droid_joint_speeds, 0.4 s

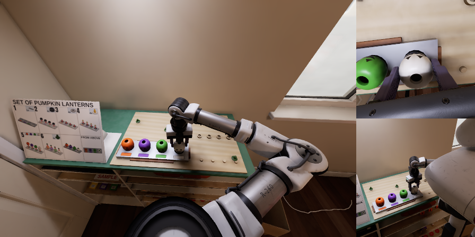R joints 72 92 -84 131 -84 94 -119, 599 -46 951, 0 -1 -100, -4 -100 1, 57. Torso joints 653. Base. Camera 253 -8 1450, 73 -7 -68, -9 -100 0

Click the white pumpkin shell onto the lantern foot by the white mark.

[0.00, -0.04, -0.09, 0.00, -0.09, -0.04, 0.00, 0.57, 0.000, 0.000, 0.000, 0.000]
